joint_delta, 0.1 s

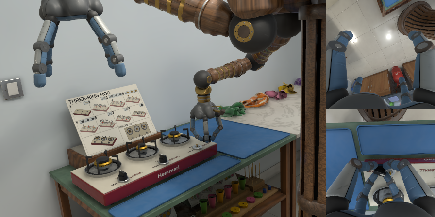R joints 62 67 -114 133 57 -90 53, 437 -186 120, 0 0 -100, 91 41 0, 29, tips 0 -26 178, 23 -1 177, 0 23 177, -25 0 178. L joints -6 113 72 116 -118 -96 -25, 359 624 581, 0 0 -100, 0 -100 0, 195, tips 0 110 179, 110 0 179, 0 -110 179, -110 0 179. Torso joints 444. Base. Camera -171 1145 661, 51 -82 -25, -86 -51 -10

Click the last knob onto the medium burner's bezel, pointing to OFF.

R500461532489491457662485t500522487i471501482m500469481r531498481 B500500500
